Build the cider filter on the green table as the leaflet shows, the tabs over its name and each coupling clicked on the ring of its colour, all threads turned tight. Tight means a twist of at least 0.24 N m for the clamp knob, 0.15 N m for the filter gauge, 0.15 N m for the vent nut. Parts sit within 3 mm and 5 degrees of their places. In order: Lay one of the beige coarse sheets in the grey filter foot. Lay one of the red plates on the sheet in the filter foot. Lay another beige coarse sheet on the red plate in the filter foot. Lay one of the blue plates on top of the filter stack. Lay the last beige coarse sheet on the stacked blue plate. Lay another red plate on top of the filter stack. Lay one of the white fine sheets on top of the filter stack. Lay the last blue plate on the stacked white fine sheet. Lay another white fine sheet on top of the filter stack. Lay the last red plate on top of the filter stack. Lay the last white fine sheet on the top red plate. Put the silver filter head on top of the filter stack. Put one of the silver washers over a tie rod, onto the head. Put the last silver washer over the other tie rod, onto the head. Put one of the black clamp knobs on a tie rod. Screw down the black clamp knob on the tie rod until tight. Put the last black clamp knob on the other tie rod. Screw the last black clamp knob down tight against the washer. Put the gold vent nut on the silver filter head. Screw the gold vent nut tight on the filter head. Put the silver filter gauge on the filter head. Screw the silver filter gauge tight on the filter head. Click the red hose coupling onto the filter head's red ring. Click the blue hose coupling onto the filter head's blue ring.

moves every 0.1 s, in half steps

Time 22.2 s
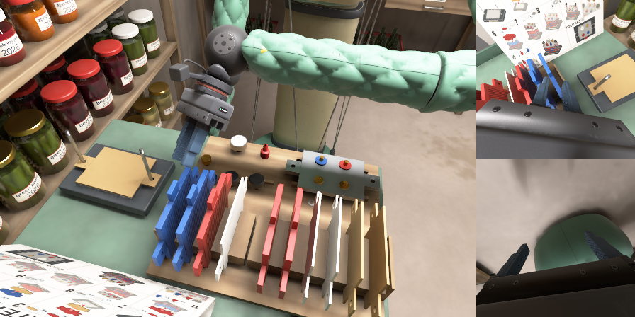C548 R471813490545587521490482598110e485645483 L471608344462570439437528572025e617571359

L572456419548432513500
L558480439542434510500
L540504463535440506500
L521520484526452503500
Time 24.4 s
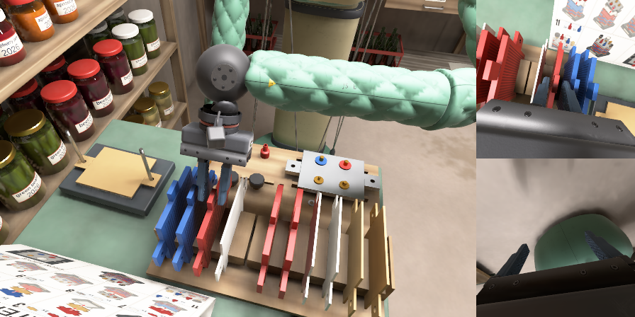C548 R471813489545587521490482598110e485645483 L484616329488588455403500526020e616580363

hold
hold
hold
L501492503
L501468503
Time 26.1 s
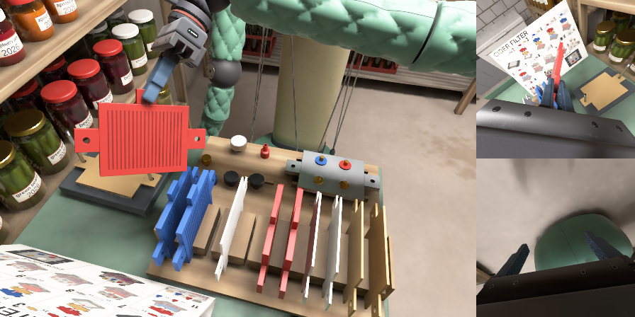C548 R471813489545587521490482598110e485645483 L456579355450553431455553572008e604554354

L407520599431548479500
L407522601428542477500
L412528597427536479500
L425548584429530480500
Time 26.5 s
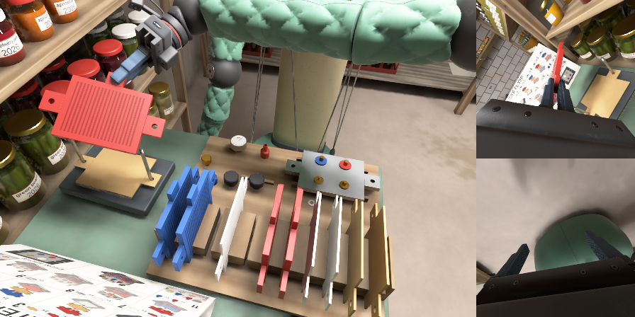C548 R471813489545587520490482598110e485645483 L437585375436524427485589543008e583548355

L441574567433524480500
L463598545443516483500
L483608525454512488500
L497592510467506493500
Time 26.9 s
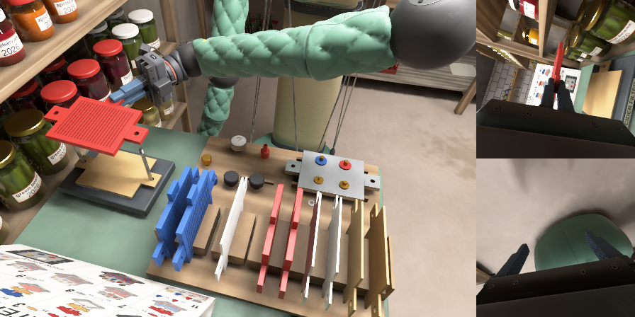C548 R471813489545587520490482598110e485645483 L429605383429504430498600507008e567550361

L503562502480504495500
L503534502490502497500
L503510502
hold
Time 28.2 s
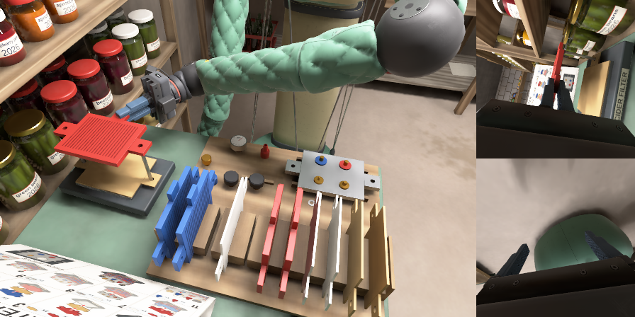C548 R471813489545587520490482598110e485645483 L430614383429500430500600499008e564555363

L503506502
L503506502
L502506501
L502506501
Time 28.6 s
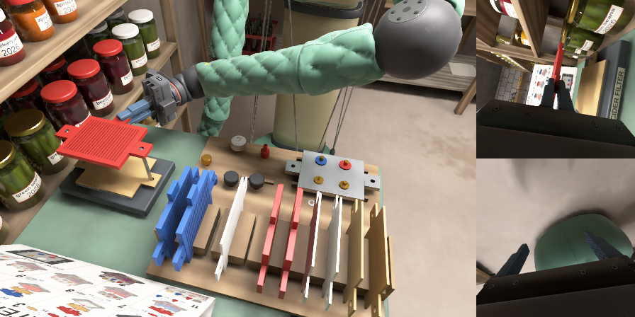C548 R471813489545587520490482598110e485645483 L430616383429500430500600499008e564556364

hold
L503498502
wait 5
L504494500
hold
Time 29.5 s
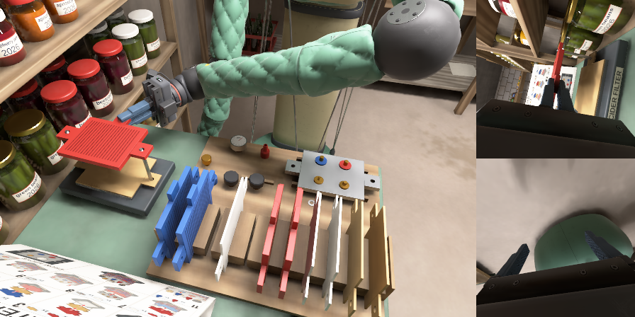C548 R471813489545587520490482598110e485645483 L430617383429500430500600499008e564557364

hold
L504496500
hold
L504500500
L504520500503498499500
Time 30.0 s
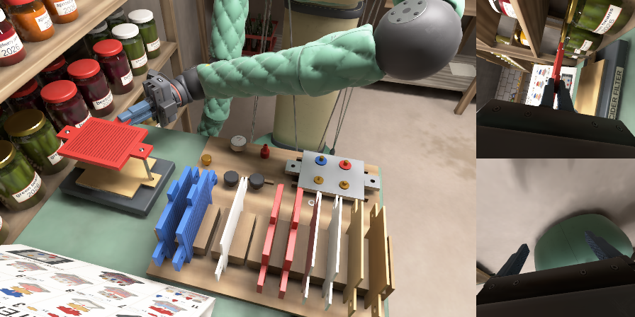C548 R471813490545587520490482598110e485645483 L430617383428499430500600499008e564557364

L504544500508498498500
L504572500515498495500
L504588500523500492500
R500496500 L503568499519498495500
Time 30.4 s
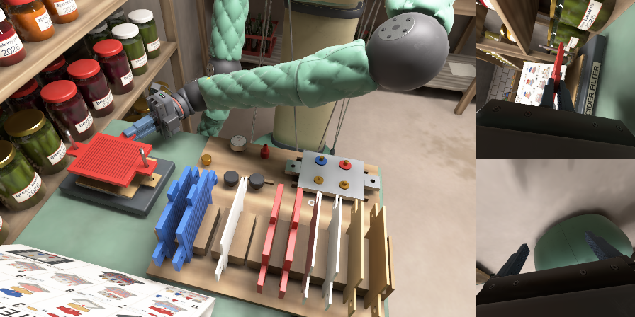C548 R471813490545587521490482598110e485645483 L430630383429505430502600506009e564564366

L503544502511498497506
L505522503505500499500
L505504503503500499500
hold
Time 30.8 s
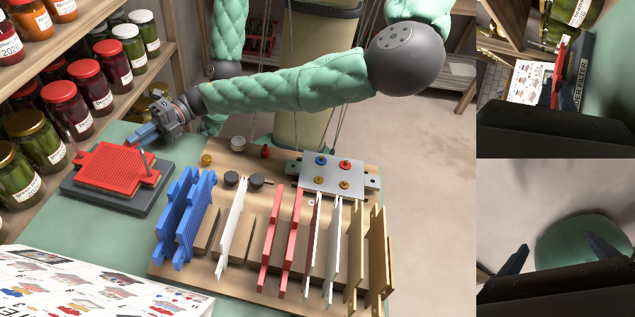C548 R471813489545587520490482598110e485645483 L430635383429508430503600509015e564567367

L504496505
L518498517
L533498531
L543494541
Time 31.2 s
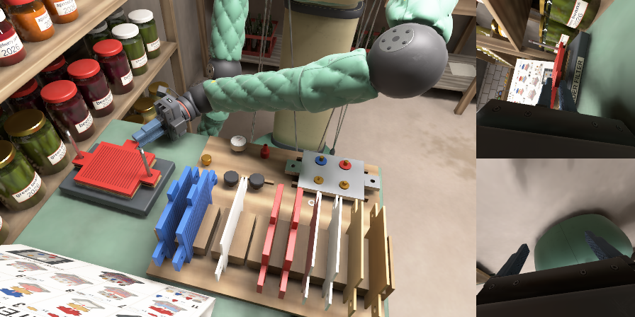C548 R471813490545587521490482598110e485645483 L434635387429509430503600509015e566568367

L548486537502500501500
L559472506516496504500
L570458466532490509504e583482464
L588456435543486513500e614478457
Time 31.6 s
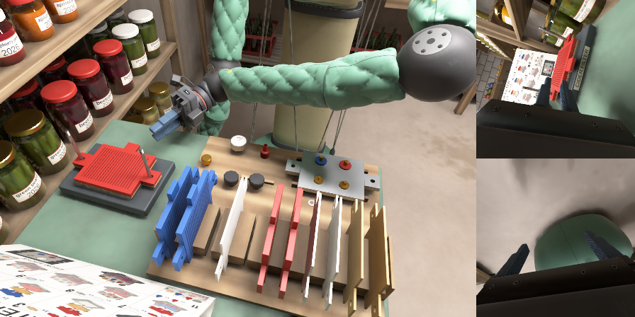C548 R471813490545587520490482598110e485645483 L447629386432516429498597524019e576567363

L599460428551484515500e632482463
L605464422553480516500e641486470
L603462425550478517500e636484479
L604464423550474517500
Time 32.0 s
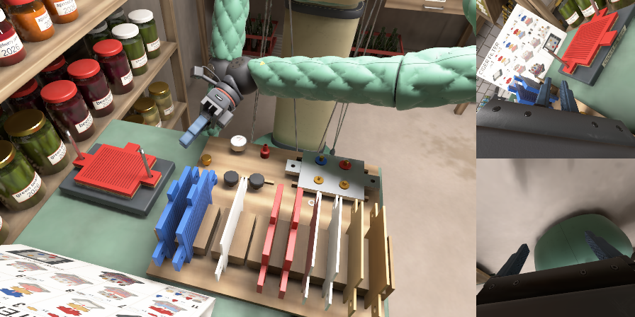C548 R471813490545587521490482598110e485645483 L468622370439535429482581556019e604563356

L603464425550472517500
L603464425548470513500
L603464425546468512500
L603464425545464514500
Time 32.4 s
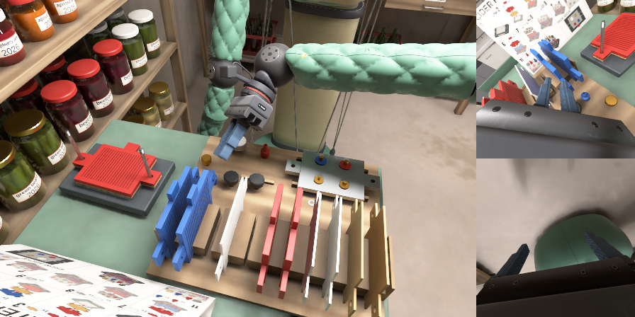C548 R471813490545587521490482598110e485645483 L489615354450554432460555573019e631558356

L601466429542462515500
L604462426541460512500
L603462428540460511500
L603462428540458511500
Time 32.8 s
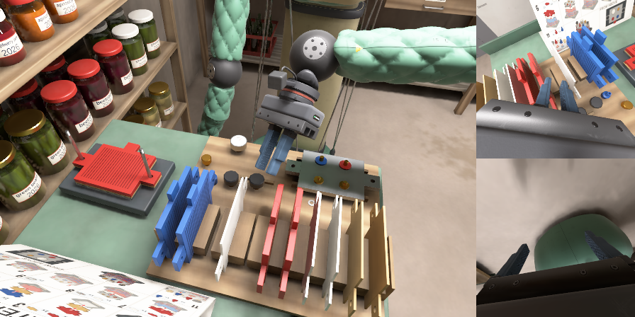C548 R471813489545587521490482598110e485645483 L511608339462569438435528571019e652552359

L602464430538456510500
L604462426536452509500
L603464428533452507500
L600470430531452506500
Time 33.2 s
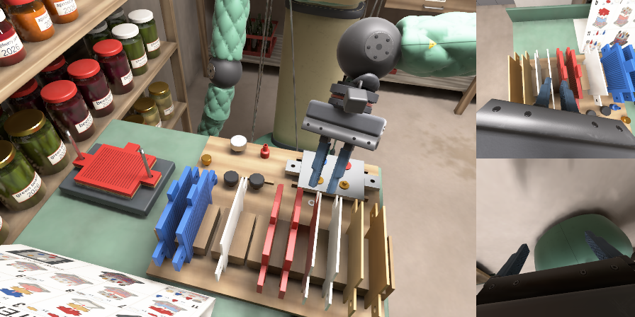C548 R471813490545587521490482598110e485645483 L532602324476581447414507550019e668546363

L599480432528452504500e542476515
L578510448521460503500
L553538464513472501500
L528554484507484500500
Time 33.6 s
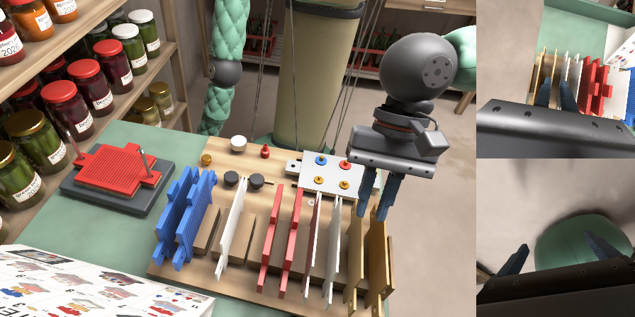C548 R471813490545587521490482598110e485645483 L547606313487588454404500527019e676544367

L510546494503494499500
L502528501
hold
hold
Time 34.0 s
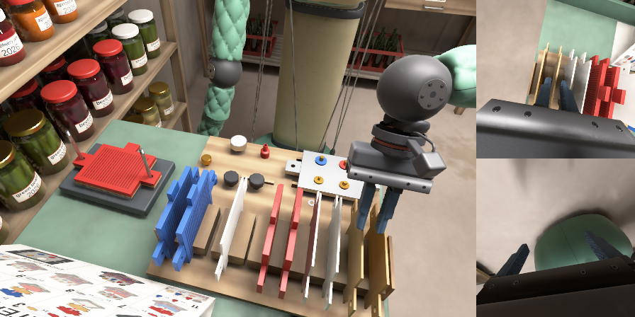C548 R471813490545587521490482598110e485645483 L548611313488588455403500526019e676547367

hold
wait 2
L496496502
L494496503
hold
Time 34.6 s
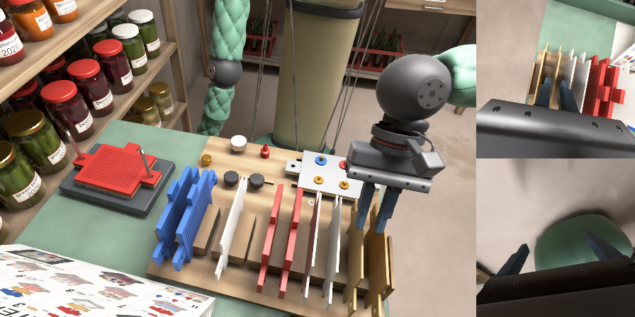C548 R471813490545587521490482598110e485645483 L547611313488588455403500526019e676547367

hold
hold
L498520503
L498542503
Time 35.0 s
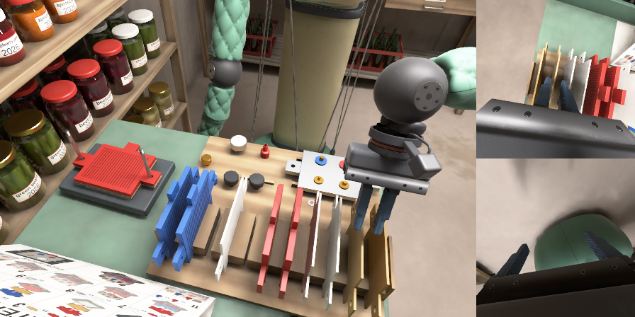C548 R471813490545587520490482598110e485645483 L547614313488588455403500526019e675547367

L498554503
L499546502500500500481
L499526502
L499508502
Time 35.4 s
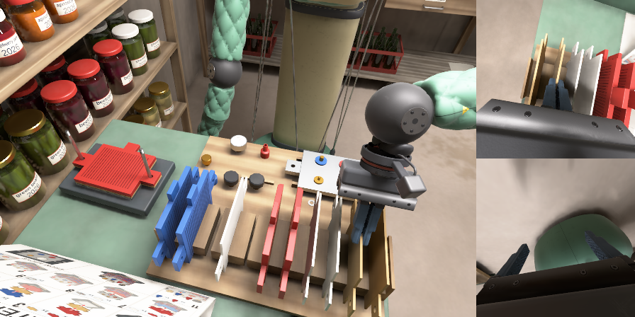C548 R471813490545587521490482598110e485645483 L547622312487588455403500526003e674552367

hold
L498494503
L498472503
L498440503498502499500
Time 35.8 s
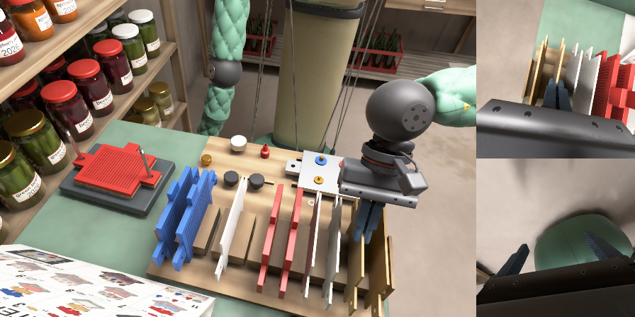C548 R471813490545587521490482598110e485645483 L547619312488588455403500526003e674551367

L497404501491516500500
L495380501484530500500e525446500
L493362500476542498500
L487358502471546495500
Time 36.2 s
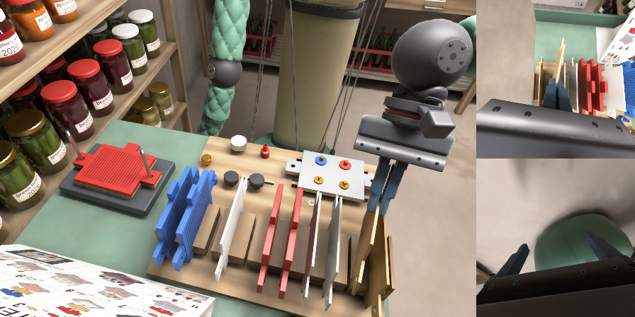C548 R471813489545587520490482598110e485645483 L546595312478582447411506546003e679541368

L467372513463552493500
L443394527459554491500
L412436544459550491500
L391474558462544490500
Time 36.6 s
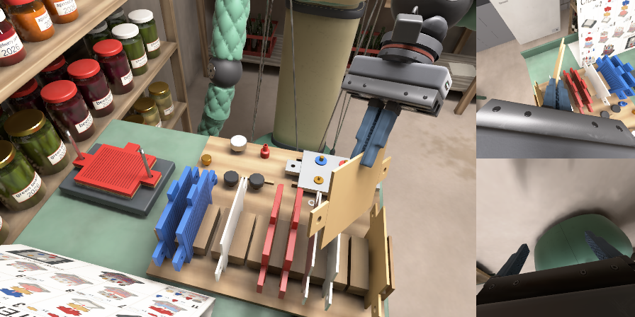C548 R471813490545587520490482598110e485645483 L533577318462568437434527570003e680534367

L382508566462538490500
L381518568464532491500
L383522567466530492500e405530464
L384522570464530491500
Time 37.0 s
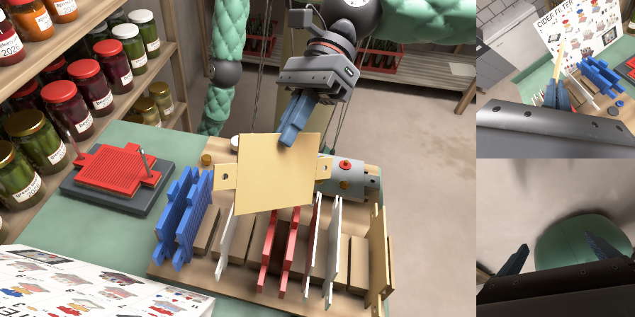C548 R471813489545587521490482598110e485645483 L509581331452555432453550573003e662539359

L387522569462528490500
L384522570463526488500
L386520566463522488500
L382522569460522489500
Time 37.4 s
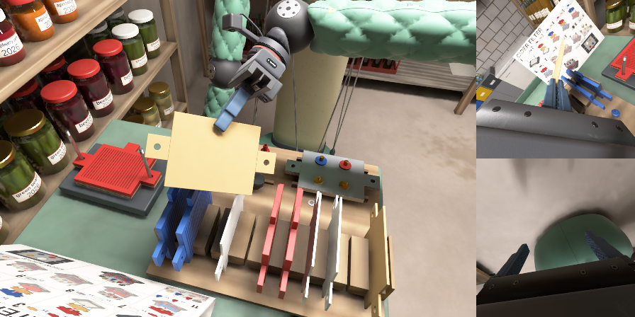C548 R471813490545587521490482598110e485645483 L485586344443540428471572563003e639545354

L388522567460520489500
L387520569460520489500
L385520568459520488500
L388520567459518488500
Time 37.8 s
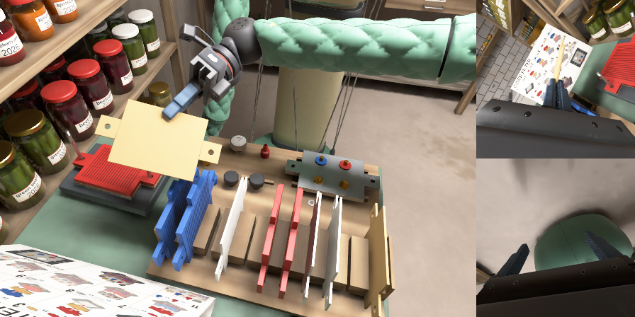C548 R471813490545587521490482598110e485645483 L461591358435524427485589543003e614549352

L389520570456514489500
L390520568458512490500
L390528568459512488500
L397536563460510489500
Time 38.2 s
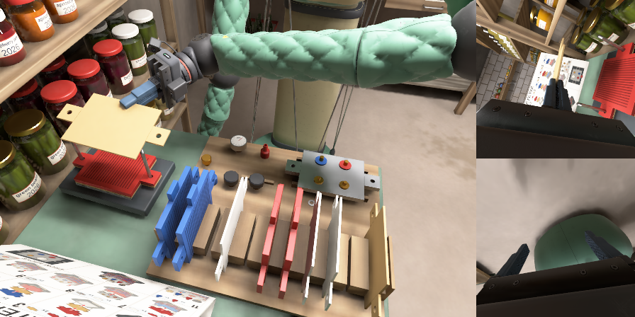C548 R471813490545587520490482598110e485645483 L438597371431508428496599515003e585552356

L424554549468506491500
L448570535478504494500
L476568518488502498500
L493552508
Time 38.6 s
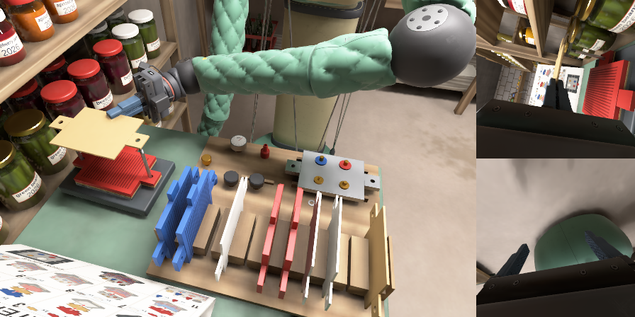C548 R471813490545587521490482598110e485645482 L428610377429500430500600500003e570559362

L502530504
hold
hold
hold
L502496501
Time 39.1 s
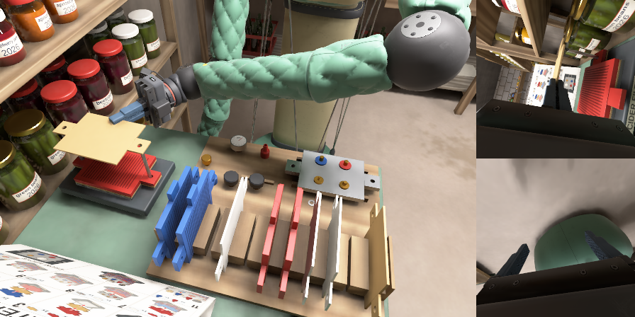C548 R471813490545587520490482598110e485645483 L428613378429500430500600501003e569561363

L504496500
L507496500
hold
hold
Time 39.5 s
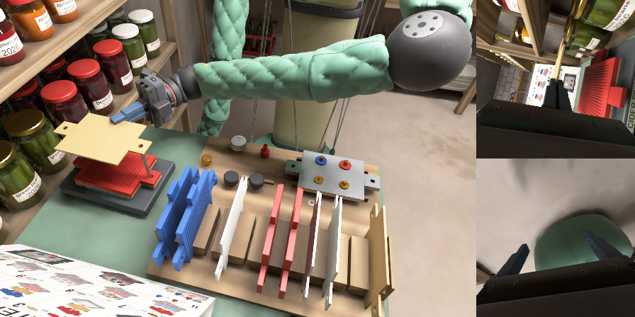C548 R471813490545587520490482598110e485645482 L428613377429500430500600501003e569561363

hold
hold
L501500503498500499500
L500504504
L501506505
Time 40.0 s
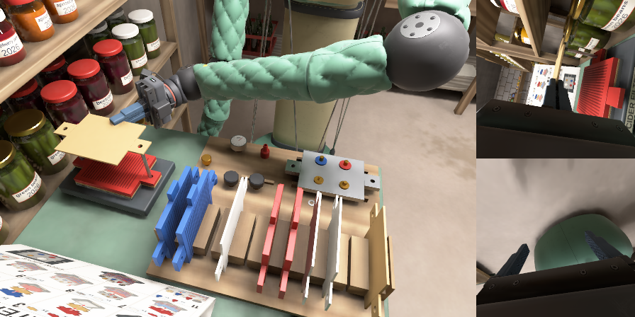C548 R471813490545587520490482598110e485645483 L428614378429500430500600500003e569562363

L503506502
L504506500
L503508502
L503508502
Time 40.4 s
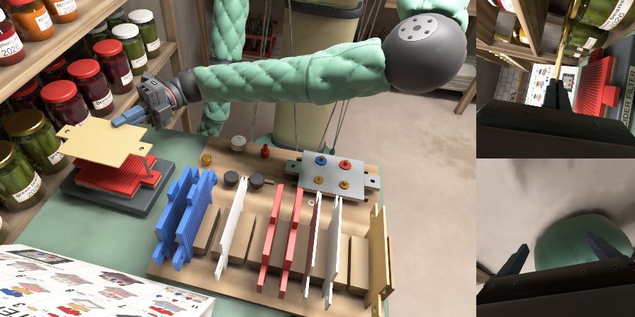C548 R471813490545587520490482598110e485645482 L428616378429500430500600500003e569563364

L502508501
L502506501
L503506502
hold
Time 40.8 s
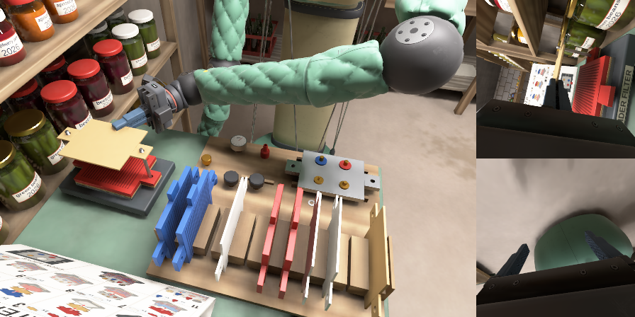C548 R471813490545587520490482598110e485645482 L428618378429500430501600499003e568564364

hold
hold
L502514501507500500500
L502534501515500497500
L502552501522502494500e503520506
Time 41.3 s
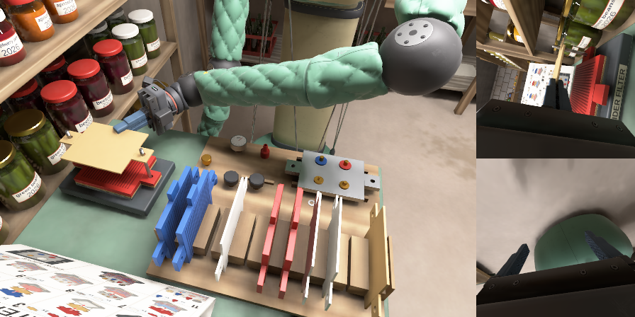C548 R471813490545587520490482598110e485645483 L428621378429504430502600504003e569566365

L503552499522500494500
L502544501516500496500
L503532502509500496510
L503514502504500498507
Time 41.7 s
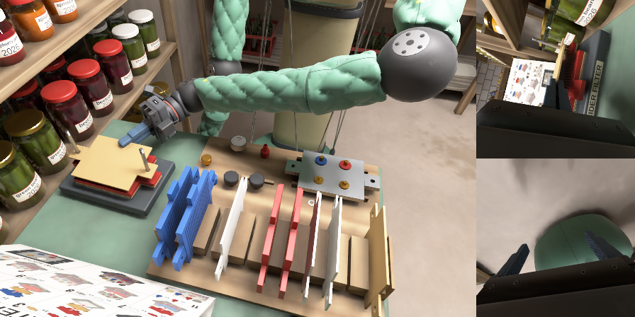C548 R471813490545587521490482598110e485645482 L428631378429515431505599516003e569569366

hold
hold
L504494505
L518494517
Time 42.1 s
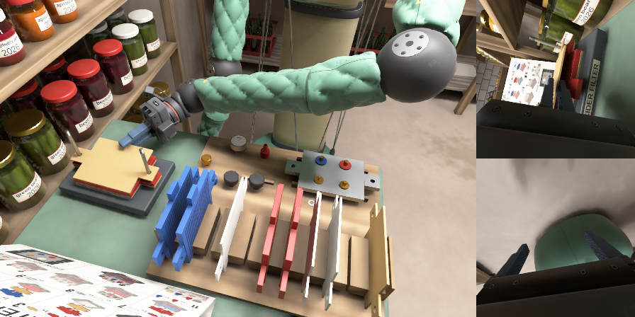C548 R471813490545587520490482598110e485645482 L428632378429516431506598516010e570570366

L535494532
L545490542
L545480537503500502500
L538464501521494507500
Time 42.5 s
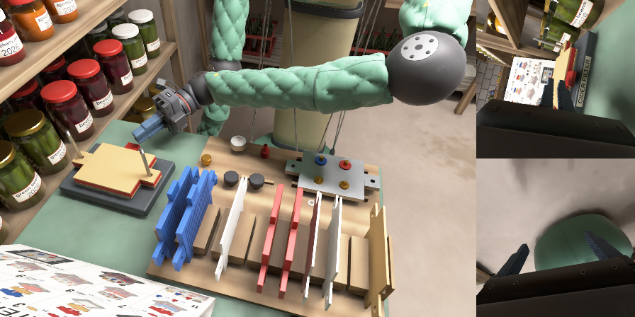C548 R471813490545587520490482598110e485645482 L436630385429516431505598517009e574570365

L536448461543484513516
L540438431561474519500
L544438419570468522500
L546440416569462524500
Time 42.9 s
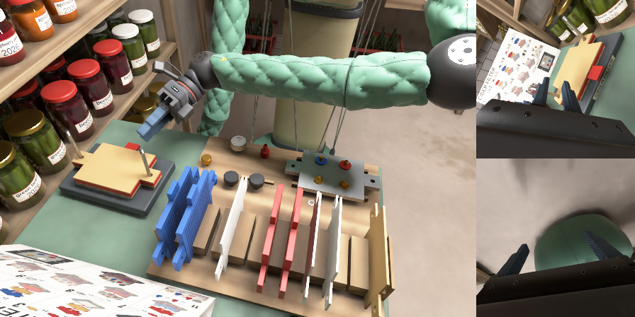C548 R471813490545587521490482598110e485645483 L443619373437535430489584552025e589570361

L550438413571456525500
L549440418568450523500
L548438417564446521500
L548440417559444518500
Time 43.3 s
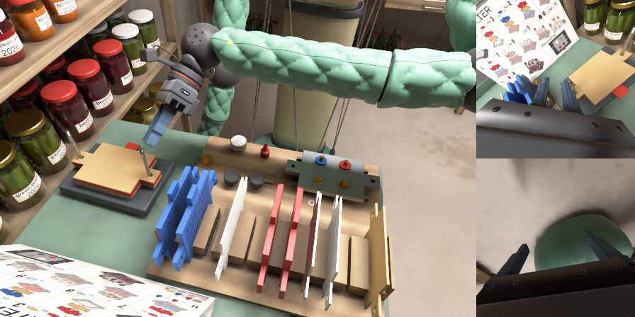C548 R471813490545587520490482598110e485645483 L453608356453560435455547576025e600571360

L550438416556438518500
L549446422553434516500
L546460427549432514500
L538496446542434510500
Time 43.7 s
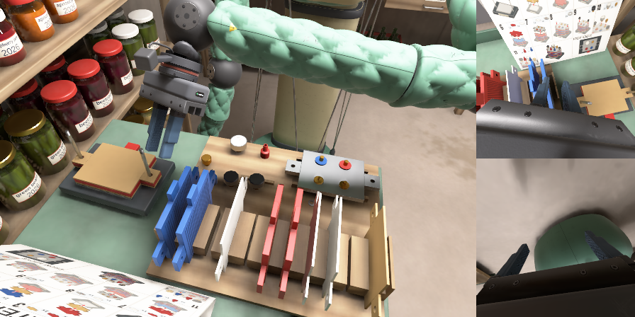C548 R471813490545587521490482598110e485645483 L463597339473579445419512558025e602573360

L526534467533440507500
L515550486523454504500
L508548498515468502500
L504528500506484501500
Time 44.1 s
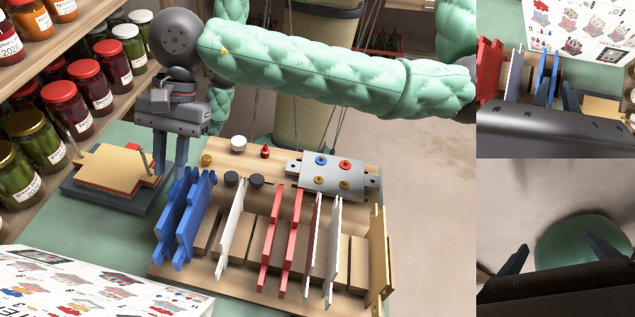C548 R471813490545587521490482598110e485645482 L467605334487588454404500528025e598580364

L502510504502494501500
hold
hold
hold
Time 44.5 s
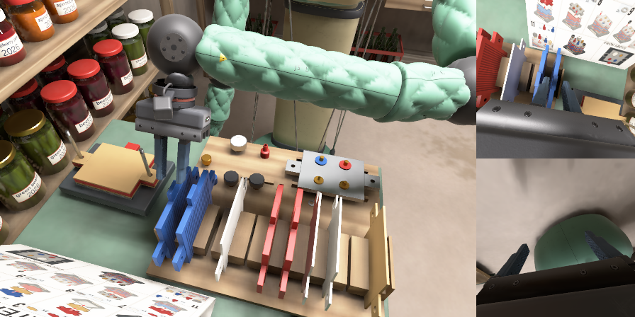C548 R471813490545587520490482598110e485645483 L467607334488588455403500526025e597581365

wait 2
L499498502
hold
L502496501
hold
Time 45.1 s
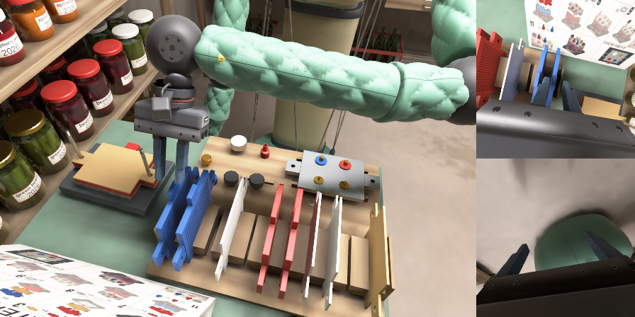C548 R471813490545587521490482598110e485645483 L466607334488588455403500526025e597581365

hold
L502516501
L502534501
L502544501
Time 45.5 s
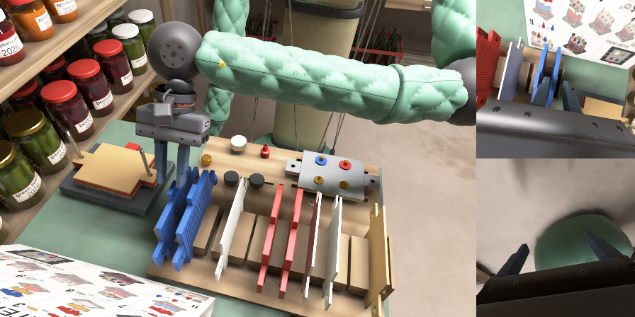C548 R471813490545587520490482598110e485645483 L466611334488588455403500526025e597582365

L502536501500500500475
L502522504
hold
hold
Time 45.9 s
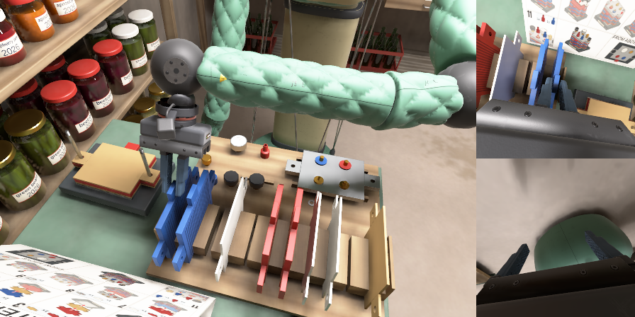C548 R471813490545587521490482598110e485645483 L466616334488588455403500526009e598584366

L502496501
hold
L502492501
L502468501
L502436501
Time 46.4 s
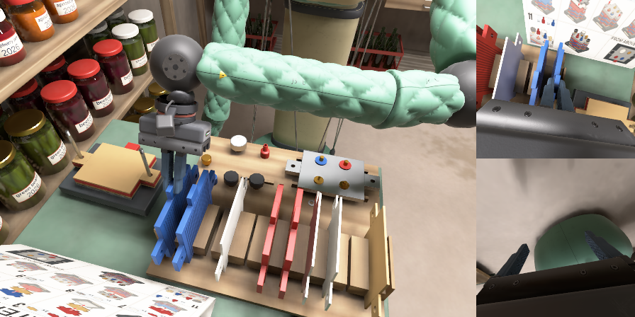C548 R471813490545587521490482598110e485645483 L466613334488588455403500526008e598583366

L500396500493512500500
L498374503485526498500
L493366508476538498500
L484390521468548496500
